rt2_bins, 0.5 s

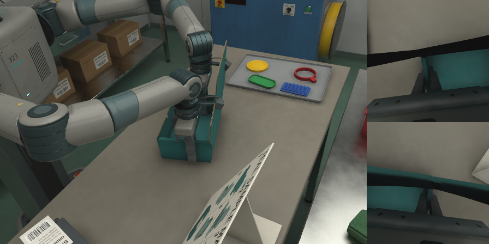R 694 -126 870, 0 0 -100, 4 -100 0, 8. L 684 104 865, 0 0 -100, 3 -100 0, 13. Base. Camera 910 -790 1580, -25 73 -64, 96 25 -10

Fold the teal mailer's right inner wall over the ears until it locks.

0 128 128 128 128 128 128 245 127 127 200 129 126 126 195 128 128 128
